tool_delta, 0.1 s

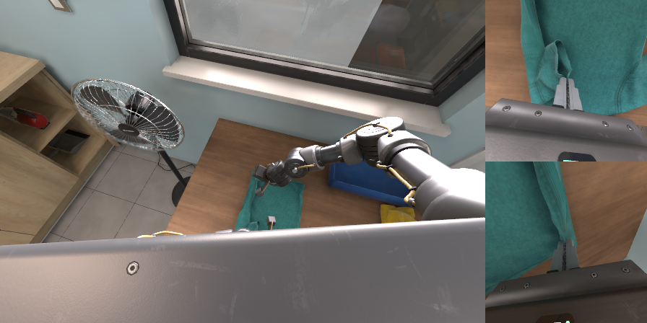R 72 811 360, -29 90 33, -88 -39 27, 3. L 63 787 85, -5 97 24, 88 16 -45, 2. Base. Camera 854, 0 88 48, 100 0 0

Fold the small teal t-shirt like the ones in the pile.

R500496503494501502498 L498510513503500501499 B500500500
